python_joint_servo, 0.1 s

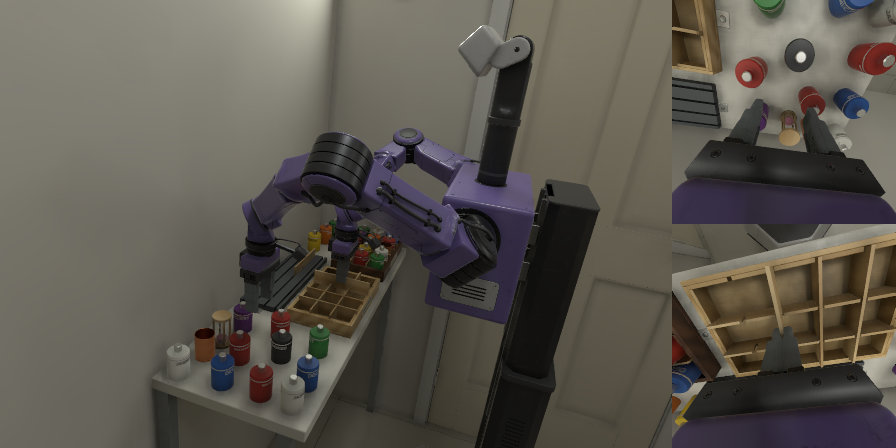R joints 107 34 60 119 -66 -77 102, 394 -90 65, 0 0 -100, -2 100 0, 3. L joints 134 35 31 107 -42 -66 62, 488 219 123, 0 0 -100, 0 100 0, 57. Torso joints 727. Base. Camera 38 1038 677, 30 -88 -36, -93 -36 9
right.servo_j([1.859, 0.594, 1.042, 2.085, -1.156, -1.339, 1.773])
right.gripper.move(0.003)
left.servo_j([2.336, 0.613, 0.549, 1.874, -0.728, -1.148, 1.085])
left.gripper.move(0.057)
torso.move(0.727)
base.move(0.000, 0.000, 0.000)

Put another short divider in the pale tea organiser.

right.servo_j([1.858, 0.580, 1.044, 2.077, -1.153, -1.338, 1.776])
right.gripper.move(0.000)
left.servo_j([2.336, 0.614, 0.548, 1.874, -0.728, -1.148, 1.084])
